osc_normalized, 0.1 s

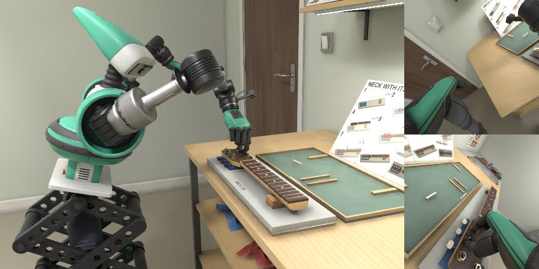R 518 -135 66, 1 0 -100, 11 -99 0, 3, tips 13 33 124, 16 57 125, 7 45 63, -10 43 56, -22 41 51. L 403 231 224, 0 0 -100, -100 0 0, 96, tips 15 12 123, 21 -106 124, 4 -106 125, -13 -107 122, -28 -104 102. Base. Camera 88 -1277 432, 24 94 -25, 97 -26 -5

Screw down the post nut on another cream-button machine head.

[0.000, 0.000, 0.000, 0.000, 0.000, 0.000, 0.92, 0.000, -0.010, 0.001, 0.001, 0.007, 0.001, 0.000, 0.000, 0.000, 0.000, 0.000, 0.000, 0.000, 0.000, 0.000, 0.000, 0.000, 0.000, 0.000, 0.000, 0.000, -1.00, 0.000, 0.000, 0.000, 0.000, 0.000, 0.000, 0.000, 0.000, 0.000, 0.000, 0.000, 0.000, 0.000, 0.000, 0.000, 0.000, 0.000, 0.000]
